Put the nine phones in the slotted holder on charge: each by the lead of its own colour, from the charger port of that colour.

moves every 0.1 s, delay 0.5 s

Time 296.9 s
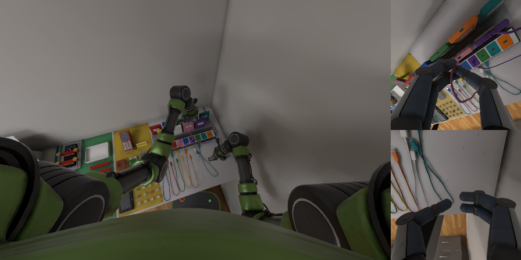C562 R534710315500600500595500530013t500484630i512515631m488514630e555652233 L488682368483597517586523455000t500505642i512493646m488505642e457644286 E503562

L501502500500501501500
L501505500499501501500
L502508500
L501509500
L500509500
L500508500t500475485i500534475
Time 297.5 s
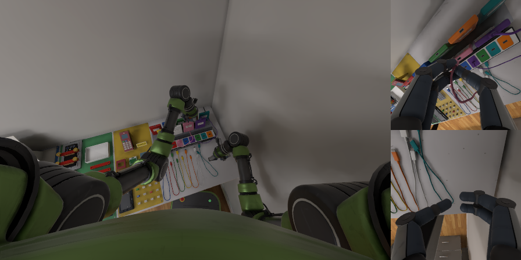C562 R534710315500600500595500530013t500484630i512515631m488514630e555652234 L488683368484597516586522454000t500505642i512493646m488505642e456644287 E503562

L500507499
L500506499
L500506499
L499507499
L499510499
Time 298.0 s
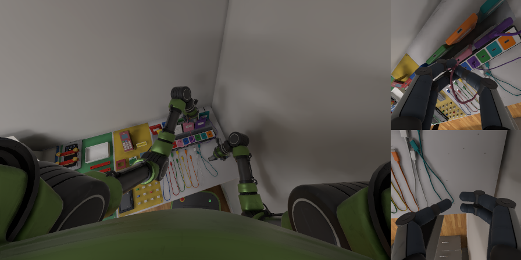C562 R534710315500600500595500530013t500484630i512515631m488514630e555652234 L489686368483597515586522454000t500505643i512493646m488505642e457644287 E503562

L499513499
L499515499
L499516499
L499515499t500476486i500534474
Lt500471478i500528483
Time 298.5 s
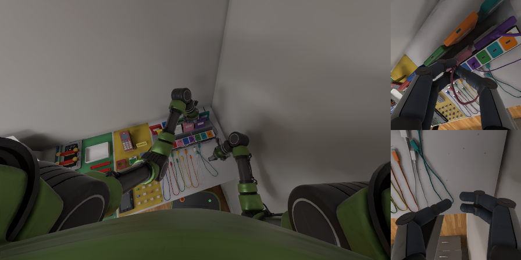C562 R534710315500600500595500530013t500484630i512515631m488514630e555652234 L489689369483597516586522454000t500505643i512493645m488505642e457644287 E503562

hold
L498513499
Lt500474482i500531484
hold
hold
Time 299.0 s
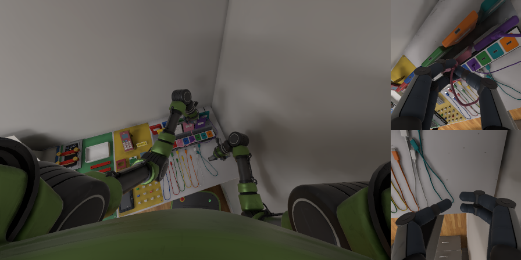C562 R534710316500600500595500530013t500484630i512515631m488514630e555652235 L489691370484597517586522454000t500503641i512492645m488506642e457644288 E503562

L497505499
L497501499
L498497499
L498495499
L499494499
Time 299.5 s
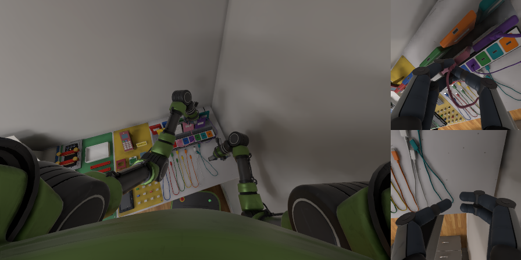C562 R534710316500600500595500530013t500484630i512515631m488514630e555652235 L490691370484597517586522454000t500500639i512489646m488508640e456644288 E503562

L499494499
hold
hold
hold
hold
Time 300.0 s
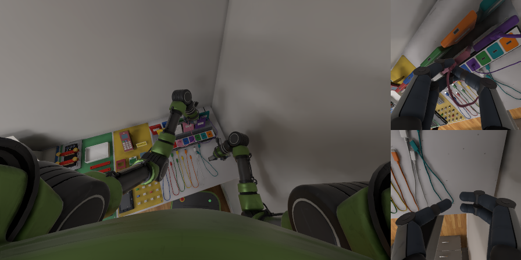C562 R534710315500600500595500530013t500484630i512515631m488514630e555652233 L489690368483597516586522453000t500501640i512489647m488508640e457644286 E503562

hold
R497505496501498501500t500505500i500495500m500495500 L500501499
R494511492502495501500 L500502498t500480487i500525487m500511493
R490522485503489501500t500505500i500495500 L498502499t500493497i500509497m500504498
R486531479504485502500t500505500i500495500m500495500 L497500500t500501500i500499500m500499500
R482538475505481502500t500505500i500495500m500495500 L496499500t500502500i500498500m500498500
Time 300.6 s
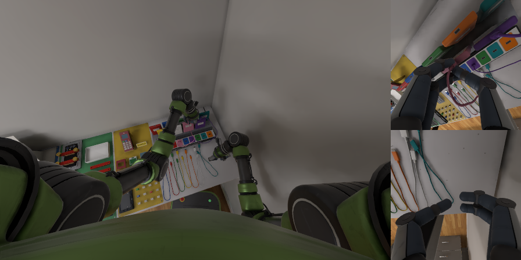C562 R534710315500600500595500530013t500484630i512515631m488514630e555652234 L489690369483597515586522453000t500501640i512489647m488508640e457644287 E503562

R481540473505480503500t500505500i500495500m500495500 L497498500t500503499i500497499m500498499
R484534477504483502500t500502499i500499500m500499500 L498497500t500504500i500496500m500497500
R488527482503487502500t500504498i500497499m500498499 L499495500t500505501i500497499m500490502
R493520489m500497499 L500491499t500515504i500492499m500478505
R496518494m500497499 L500486499501500500500t500516505i500495499m500475506
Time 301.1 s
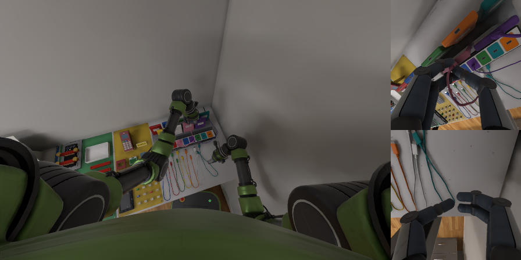C562 R531717311498600503591500541001t500491630i512509631m488508630e556652230 L489690369483597516586522454000t500502641i512488648m488506641e457644287 E503562

R498519497t500501499m500499499 L500476498504500502500t500517506m500475507
R500520498501499500500m500499500 L500466497509500503500i500499500m500484505
R504517494501498500500 L499455495516500505500t500510501i500495500m500488502
R510513489501496500500 L500448493522500507500
R516507484500495500500 L500445490526500508500t500505500
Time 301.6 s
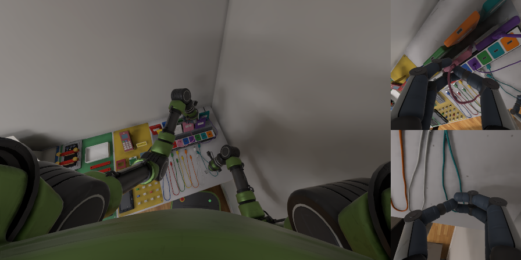C562 R526728304495600507582500557000t500495629i512505630m488505630e558651228 L489689369483597516586522454000t500505639i512482647m488503639e457644287 E503562

R520503480500493500500 L501446486528500509500t500501500i500500501m500500499
R524501480501492499500 L504456473528500509500t500490498i500509498m500510498
R527500482502492498500t500503499i500498499m500498499 L509468457527500509500t500498501i500503500m500504500
R529500484503491497500 L514483438526500509500t500491497i500508497m500507498
R530500485503491496500 L516493423525500508500t500479491i500517494m500516494
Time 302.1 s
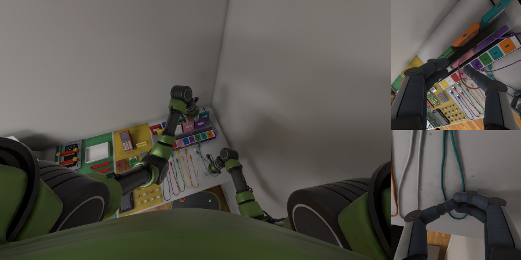C562 R527735302495600507580500559000t500495629i512505630m488504630e557651227 L489674368478592532584534458032t500525645i512476647m488476647e457647281 E503562

R528500487503492496500 L514502415523502507500t500501501i500498501m500498501
R524500489502493496500 L508507414521505506500
R515496492 L497514419515510504500
R507492497 L485520425510515502500i500495501
R499483502 L475525430505520501500
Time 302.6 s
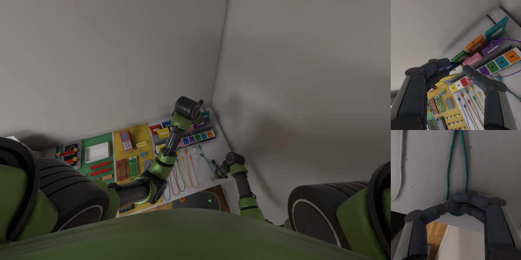C562 R537736295495599509574497568000t500496629i512504630m488504630e555650220 L491660355469572562579556475020t500519644i512482645m488482645e451652259 E503562

R494476507 L469528432502523500500
R486473516499501500500t500499499i500501499m500501499 L467529433500524500500
R480473525498502500500t500493500i500506500m500506500 L466529434499524500500
R472476536497503500500t500489501i500509501m500510501 L467529436499524500500
R467479544496503500500i500509501m500509501 L469529441499523500500
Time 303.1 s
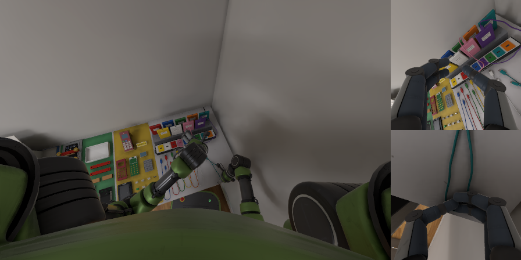C562 R544734293498599511568493573000t500496629i512504630m488504630e553649218 L492664325472554580573566481025t500522645i512479647m488479647e423649237 E503562

R463481549495503500500 L474528457500519500500
R462482551494503500500 L481526474500514500500
R463482550495504500500 L489520491500509500500
R466483546495504500500 L496515500
R473486537 L500508503
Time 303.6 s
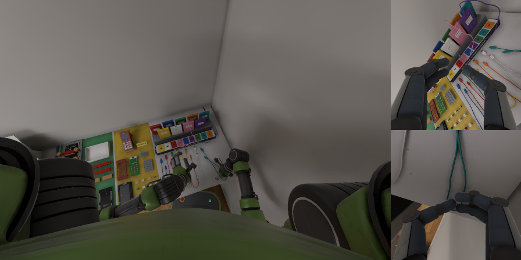C562 R538725301499600509570494571005t500488629i512510630m488510631e556651227 L481675300498553585564566460026t500522646i512479646m488479647e386630232 E503562

R480489526497502500500
R488493515
hold
hold
hold
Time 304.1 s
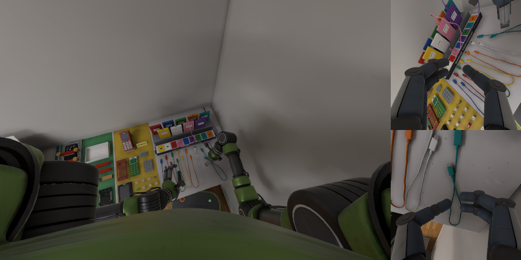C562 R525718319500600502573499568013t500485630i512515631m488514631e555653247 L475684291512553584556566450026t500522646i512479646m488479647e378622231 E503562

hold
R501500499
hold
hold
hold
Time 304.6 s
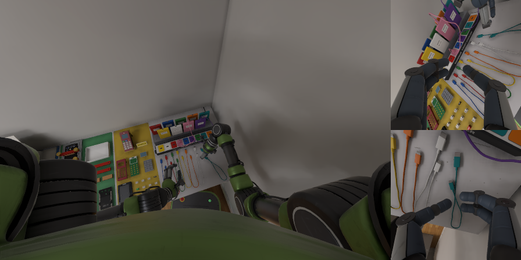C562 R520716325500600500574500567013t500484630i512515631m488514631e553652253 L475684292512553584556566450026t500522646i512479646m488479647e379622229 E503562

R502500499
hold
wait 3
R499506499500501500500
R497514499
R495525501500502500500
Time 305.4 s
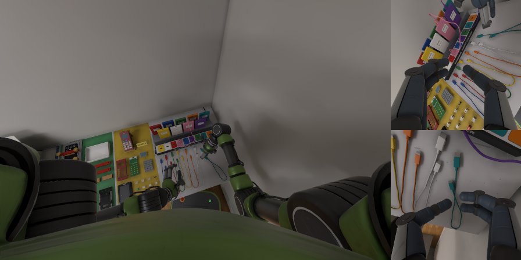C562 R521716325500600500574500567013t500484630i512515631m488514631e553652253 L475684292512553584556566450026t500522646i512479646m488479647e379622229 E503562

R492532504501503500500
R491533510
R490528515
R491520516
R493512515
R496507509
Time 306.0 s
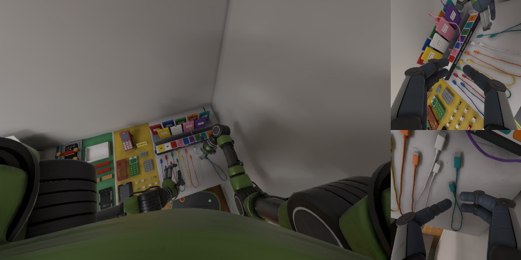C562 R520721325500600500575500566013t500484630i512515631m488514631e553652255 L475684292512553584556566450026t500522646i512479646m488479647e379622229 E503562

hold
hold
hold
R501499499
hold
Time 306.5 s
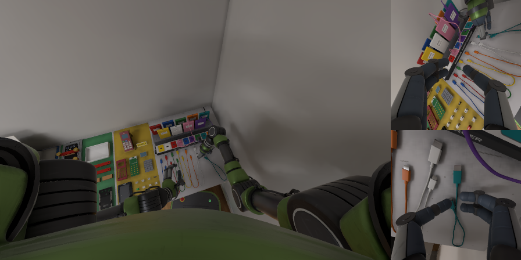C562 R516730331500600500576500565013t500484630i512515631m488514631e550651262 L475684292512553584556566450026t500522646i512479646m488479647e379622229 E503562

hold
hold
R497500504500502501500
R494501509
R489503516500503501500
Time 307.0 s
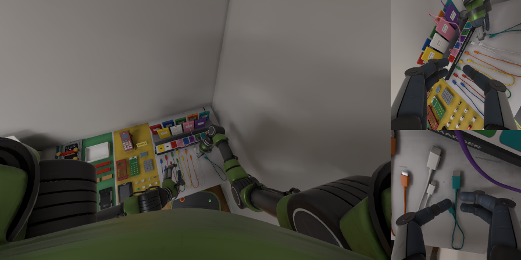C562 R516731331500600500576500565013t500484630i512515631m488514631e550651262 L475684292512553584556566450026t500522646i512479646m488479647e379622229 E503562

R487504519
R487506519500502500500
R489507516
R493508510
R497507505
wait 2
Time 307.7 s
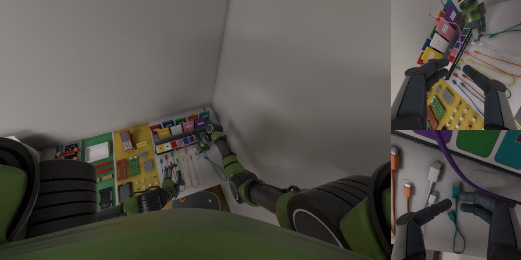C562 R512732337499600500578500563013t500484630i512515631m488514631e548649269 L475684292512553584556566450026t500522646i512479646m488479647e379622229 E503562

hold
Rt500505500i500496500m500495500
Ri500495500
Rt500505500i500495500m500495500
Rt500500499i500495500m500500499
